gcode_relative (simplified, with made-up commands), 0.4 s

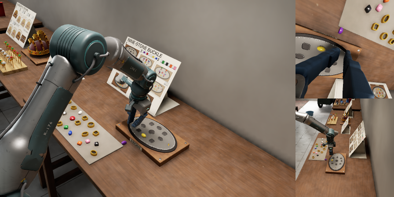R 645 93 85, 2 20 -98, 12 97 20, 15. Base. Camera -77 -452 785, 71 46 -54, 58 -81 7

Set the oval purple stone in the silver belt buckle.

G91 G1 X-17.3 Y2.3 Z-5.6 A-0.3 B0.3 C-18.1 S28.0
